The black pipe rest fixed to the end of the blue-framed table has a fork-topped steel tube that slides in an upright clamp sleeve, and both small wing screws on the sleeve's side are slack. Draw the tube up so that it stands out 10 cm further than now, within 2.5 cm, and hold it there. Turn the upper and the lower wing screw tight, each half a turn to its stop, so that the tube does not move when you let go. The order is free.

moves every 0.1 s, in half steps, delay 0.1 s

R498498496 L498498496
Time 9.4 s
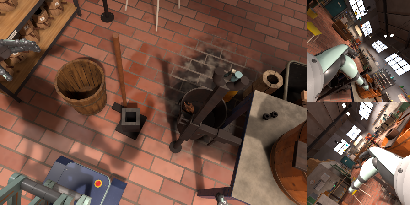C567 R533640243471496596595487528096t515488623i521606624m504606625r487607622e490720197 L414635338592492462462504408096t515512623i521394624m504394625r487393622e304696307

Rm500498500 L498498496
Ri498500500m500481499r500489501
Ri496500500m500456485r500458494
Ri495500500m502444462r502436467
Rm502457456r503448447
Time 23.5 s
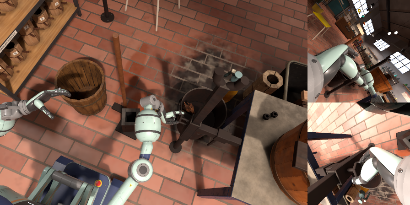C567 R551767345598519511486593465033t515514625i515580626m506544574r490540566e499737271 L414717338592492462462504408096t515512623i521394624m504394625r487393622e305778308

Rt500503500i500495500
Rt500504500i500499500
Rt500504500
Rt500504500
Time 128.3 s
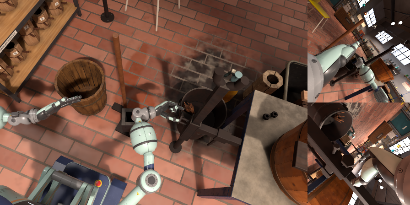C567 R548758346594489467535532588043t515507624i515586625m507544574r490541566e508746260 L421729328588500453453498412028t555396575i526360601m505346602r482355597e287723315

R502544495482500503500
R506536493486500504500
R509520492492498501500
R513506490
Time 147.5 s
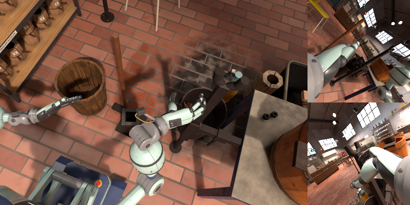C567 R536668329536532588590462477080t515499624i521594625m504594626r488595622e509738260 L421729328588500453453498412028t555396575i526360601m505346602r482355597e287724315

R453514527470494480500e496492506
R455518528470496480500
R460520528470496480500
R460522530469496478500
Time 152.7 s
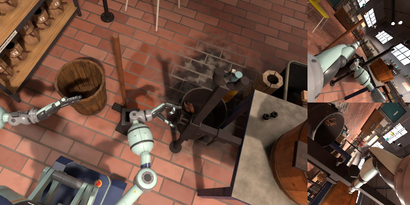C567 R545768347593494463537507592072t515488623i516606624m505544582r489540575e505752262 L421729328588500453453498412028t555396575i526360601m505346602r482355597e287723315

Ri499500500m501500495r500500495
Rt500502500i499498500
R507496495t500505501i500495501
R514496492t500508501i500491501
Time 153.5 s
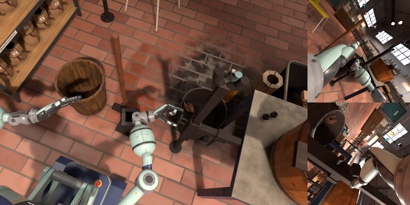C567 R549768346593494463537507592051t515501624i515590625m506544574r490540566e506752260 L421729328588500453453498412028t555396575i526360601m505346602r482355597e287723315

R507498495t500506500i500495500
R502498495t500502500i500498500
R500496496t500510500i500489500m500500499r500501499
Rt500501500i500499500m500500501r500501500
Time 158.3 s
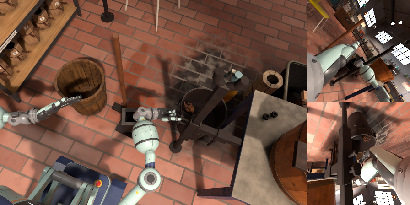C567 R550768345598485485521583552041t515510624i515588625m506544568r490542560e508742261 L421729328588500453453498412028t555396575i526360601m505346602r482355597e287723315

Rt500489500i500509500m500499505r500499505
Ri500505500r500499504
Ri500501500m500500502
Ri500498500r500499501
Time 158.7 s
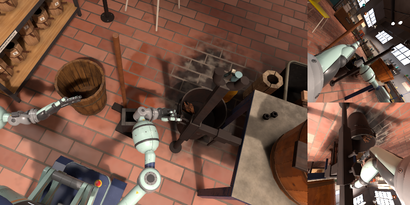C567 R550768345598485485521583552058t515498624i515599625m506543573r490541565e508742261 L421729328588500453453498412028t555396575i526360601m505346602r482355597e287723315

hold
R495498498
R489498500
R479496507
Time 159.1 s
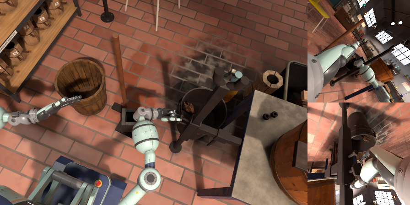C567 R550768345598485485521583552058t515497624i515596625m506544574r490540566e508742261 L421729328588500453453498412028t555396575i526360601m505346602r482355597e287723315

R468492511
R466486512504500500500
R473478507512500502500
R479466507521500504500
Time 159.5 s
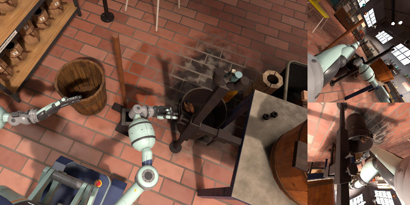C567 R544766348598485485521582554058t515497624i515596625m506544574r490540566e506742264 L421729328588500453453498412028t555396575i526360601m505346602r482355597e287723315

R477454508531502506500
R473446509535504507500
R475442506538504508500
R478442505538504508500
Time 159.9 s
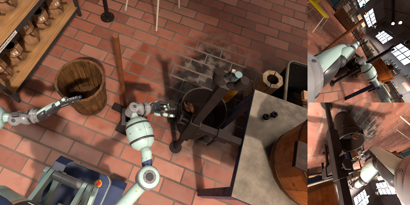C567 R539757349598494481518569570058t515497624i515596625m506544574r490540566e507740263 L421729328588500453453498412028t555396575i526360601m505346602r482355597e287723315

R479444502538504508500
R481444502536504509500
R484442498536504509500
R488440497538504508500e501484502
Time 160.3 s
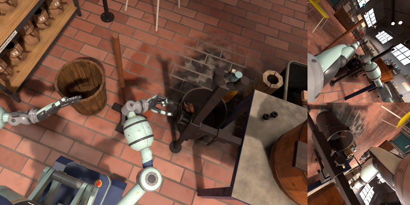C567 R535746350598506479515549586058t515497624i515596625m506544574r490540566e508737262 L421729328588500453453498412028t555396575i526360601m505346602r482355597e287724315

R487442495538506508500
R489444494536506509500
R490444491536506509500
R493444490536506509500
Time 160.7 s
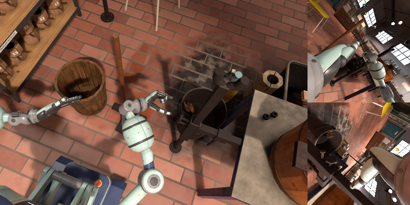C567 R532735349596519479516526595058t515497624i515596625m506544574r490540566e510734261 L421729328588500453453498412028t555396575i526360601m505346602r482355597e287724315

R495444487537506510500
R496446486537506510500
R496448486535506511500
R498448486535506511500
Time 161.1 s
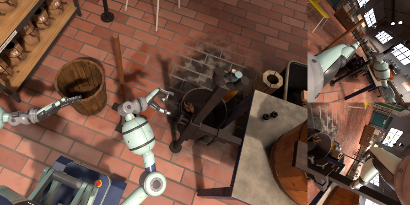C567 R531725347593532482518501598058t515497624i515596625m506544574r490540566e512732259 L421729328588500453453498412028t555396575i526360601m505346602r482355597e287724315

R499448483537506510500
R500450480537508510500
R503452481535508511500
R503452481535506511500
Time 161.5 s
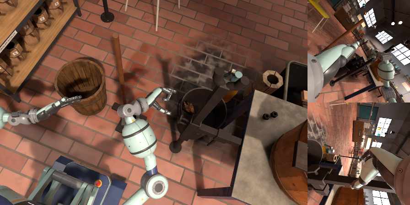C567 R531715344589544488524478595058t515497624i515596625m506544574r490540566e513731257 L421729328588500453453498412028t555396575i526360601m505346602r482355597e287724315

R504452479535506511500e503494497
R506454478535506511500
R506454478536506513500
R506458478536506513500
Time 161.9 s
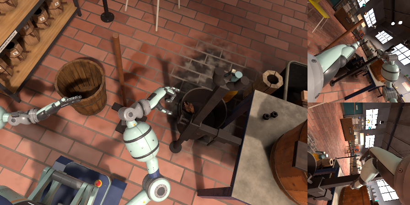C567 R532706340584554497530457585058t515497624i515596625m506544574r490540566e515729255 L421729328588500453453498412028t555396575i526360601m505346602r482355597e287723315

R508458477536508513500
R510458476536508513500
R510460476536506513500
R509462475536506513500
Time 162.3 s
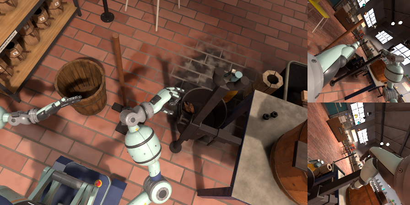C567 R534697337578561509539440570058t515497624i515596625m506544574r490540566e516729253 L421729328588500453453498412028t555396575i526360601m505346602r482355597e287724315

R511464476534506514500
R511464476534506514500
R511464476534506514500
R511466476536506513500e500504500
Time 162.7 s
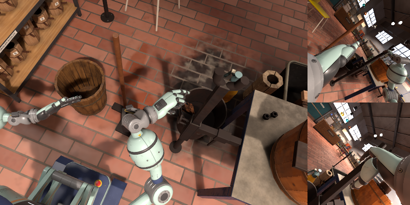C567 R536690332572566522548430552058t515497624i515596625m506544574r490540566e517730251 L421729328588500453453498412028t555396575i526360601m505346602r482355597e287724315

R514468477536506513500e504504494
R516468476535504516500e501506497
R516470476535504516500
R514470477535504516500
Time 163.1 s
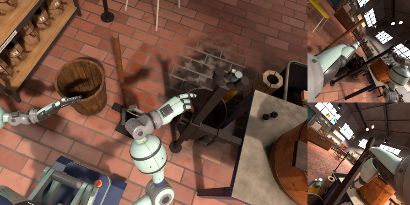C567 R539684328565566537558425532058t515497624i515596625m506544574r490540566e518730249 L421729328588500453453498412028t555396575i526360601m505346602r482355597e287724315

R514474477535506516500
R517474478535506516500
R517476478535504516500
R517476480535504516500
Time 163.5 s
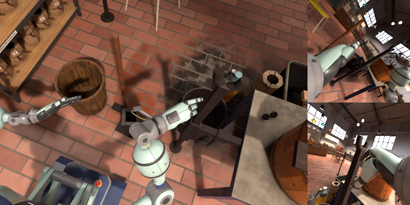C567 R542679325559562551567427511058t515497624i515596625m506544574r490540566e518732249 L421729328588500453453498412028t555396575i526360601m505346602r482355597e287723315

R517478480535504516500
R518480481535504516500
R520480481535504516500
R521482482533504516500e497510503
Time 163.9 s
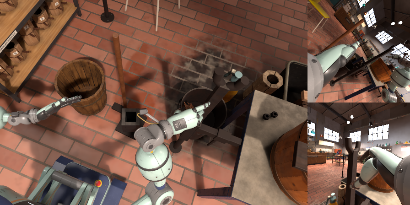C567 R546674321553554565576435492058t515497624i515596625m506544574r490540566e518734249 L421729328588500453453498412028t555396575i526360601m505346602r482355597e287723315

R520484485533502516500
R520484485534502518500
R521488487534502518500
R521488489534502518500
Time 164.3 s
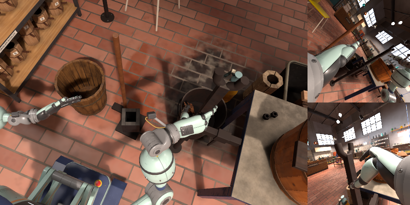C567 R550670319547544576583450478058t515497624i515596625m506544574r490540566e518735249 L421729328588500453453498412028t555396575i526360601m505346602r482355597e287724315

R521490489534502518500
R522492491534502518500
R521494493534502518500
R522494495534500518500
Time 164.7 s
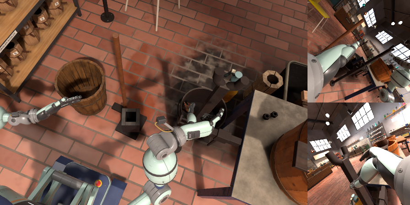C567 R555668318543531585589468467058t515497624i515596625m506544574r490540566e517738251 L421729328588500453453498412028t555396575i526360601m505346602r482355597e287723315

R521496498534500518500
R520498500532500519500
R519500503528500519500e488510514
R516500502523500514500
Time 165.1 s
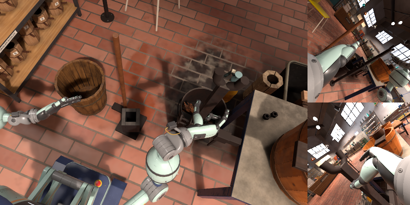C567 R559667318539516591592489463058t515497624i515596625m506544574r490540566e514740254 L421729328588500453453498412028t555396575i526360601m505346602r482355597e287723315

R511500500517500510500
R506500499511500506500
hold
R499498498501500502500
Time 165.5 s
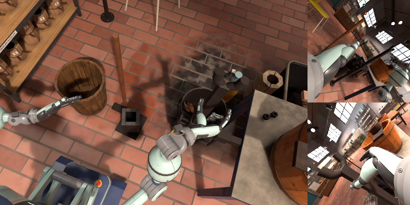C567 R562667319537508592593500462058t515497624i515596625m506544574r490540566e513741256 L421729328588500453453498412028t555396575i526360601m505346602r482355597e287724315

hold
hold
Rm500500501
Rt500498500i502503500m499501511r500499505
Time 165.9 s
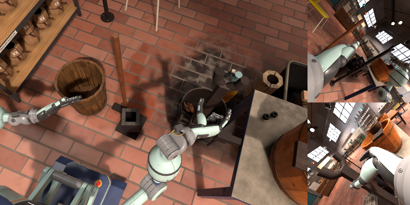C567 R562667319537509592593500463058t515497624i515596625m506544574r490540566e513741256 L421729328588500453453498412028t555396575i526360601m505346602r482355597e287724315

Rt500494500i504506500m498514535r499502526
Rt501492499i505508499m498537547r498529551
Rt501493499i504506499m498557538r498557550
Rm500543517r499558530
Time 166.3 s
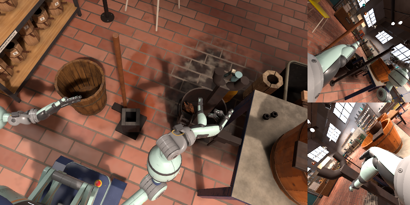C567 R561667319537509592593500463078t515491624i519604625m504565617r489550606e513741256 L421729328588500453453498412028t555396575i526360601m505346602r482355597e287724315

Rm500526502r500536507
Rm500513500r500517498
Rm500508500r500510498
R503498507t500503501i500497501m500495500r499500499
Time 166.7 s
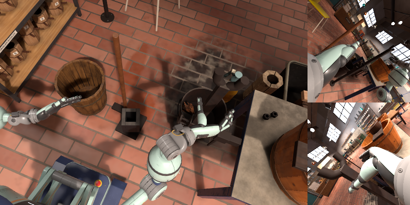C567 R561667319537509592593500463096t515488623i521606624m504604626r488601623e513741256 L421729328588500453453498412028t555396575i526360601m505346602r482355597e287724315

R510498524t500504501i500495501m500496499
R517496541m500496500r500496500
R521496550t500505500i500495500m500496500r500496500
R522496552t499506500i500495500m500494500r500496500
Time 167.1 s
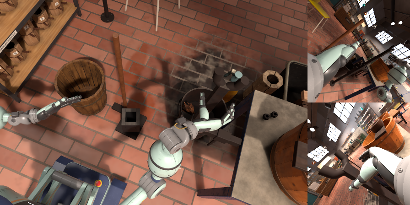C567 R564667325537509592593500463093t516492624i521601625m504600625r487600622e512739258 L421729328588500453453498412028t555396575i526360601m505346602r482355597e287724315

R520496552t499506500i500495500
R520494546t500506500i501495500m500495500r500496500
R515494539t500506500i501495500m500495500r500496500
R512494528t500506500i500495500m500495500r500496500
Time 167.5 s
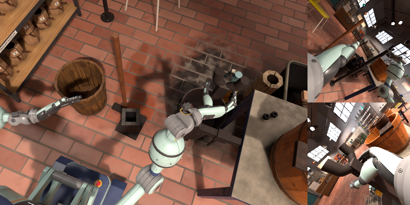C567 R568666337537509592593500463079t515500624i521594625m504593625r487595622e509734262 L421729328588500453453498412028t555396575i526360601m505346602r482355597e287723315

R509494520t500506500i500495500m500495500r500496500
R505494513t500506500i500495500m500495500r500496500
R503494507t500505500i500495500m500495500r500496500
R501496502t500505500i500495500m500495500r500496500
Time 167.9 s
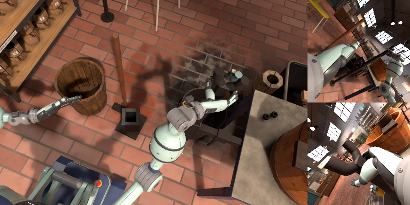C567 R570665341537509592593500463065t515507624i521587625m504587625r487590622e507730264 L421729328588500453453498412028t555396575i526360601m505346602r482355597e287723315

R499494498t500505500i500495500m500495500r500496500
Rt500505500i500495500m500495500r500495500
Rt500504500i500495500m500495500r500495500
R498496496t500504500i500495500m500495500r500495500
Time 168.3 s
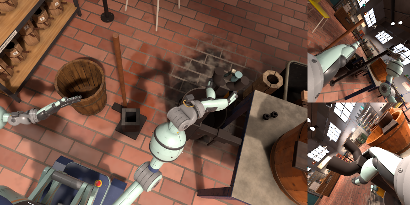C567 R570664342537509592593500463054t515512624i521581625m504581625r487585622e507729264 L421729328588500453453498412028t555396575i526360601m505346602r482355597e287724315

Rt500504500i500495500m500495500r500495500
R498494496t500504500i500495500m500495500r500495500
Rt500504500i500495500m500495500r500495500
R498496496t500504500i500499500m500495500r500495500
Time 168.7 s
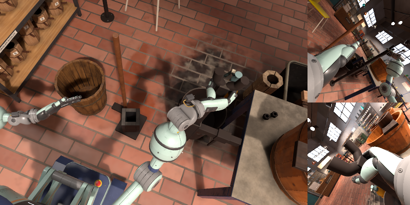C567 R570663341537509592593500462043t515517624i521576625m504575625r487579622e507728264 L421729328588500453453498412028t555396575i526360601m505346602r482355597e287724315

R498496496t500504500i500501500m500495500r500495500
Rt500504500m500495500r500494500
R498494496t500504500m500495500r500494500
Rt500504500m500495500r500500499
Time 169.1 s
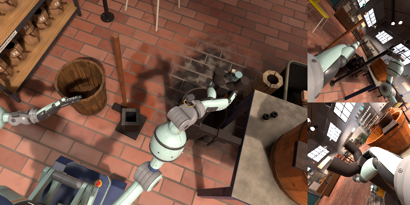C567 R571663341537509592593500463036t515521624i521576625m504569625r487574622e507728264 L421729328588500453453498412028t555396575i526360601m505346602r482355597e287724315

R497496497t500504500m500495500r500501499
Rt500504500m499500500
Rt500504500m500501500
Rt500504500
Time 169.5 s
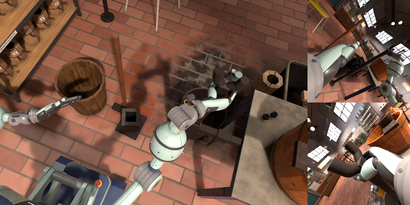C567 R571663341537509592593500463030t515526624i521576625m504566626r487574621e507728264 L421729328588500453453498412028t555396575i526360601m505346602r482355597e287724315

R497494497t500499500m500499500
R497488497t501512497i500492499m500494498r500498500
R497486497t503525491i500484497m500490497r500496499
R496488495t505535485i500478495m500489496r500495499
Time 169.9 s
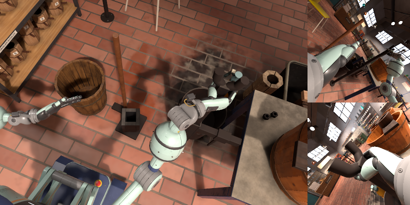C567 R571663342537509592593500462026t514529624i520575625m504565625r487574621e506727265 L422729328588500453453498412028t555396575i526360601m505346602r482355597e287724315

Rr501494499
Rt505532486m500492496
Ri501486497m501493497r500495499
R496484491r500495499
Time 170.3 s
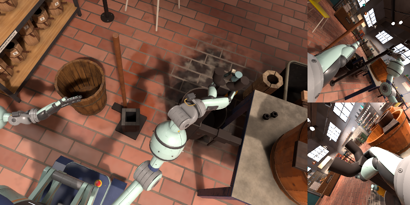C567 R571663342537508593593501463017t515532623i519569623m504561624r488571621e506727265 L422729328588500453453498412028t555396575i526360601m505346602r482355597e287723315

R495478489
R495476489
R495476489
hold
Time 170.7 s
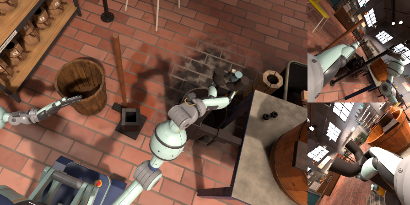C567 R571663343537508593593502463017t514533622i519568623m505560623r488570621e506727265 L422729328588500453453498412028t555396575i526360601m505346602r482355597e287723315

hold
R495472489
R495468489
R495468489
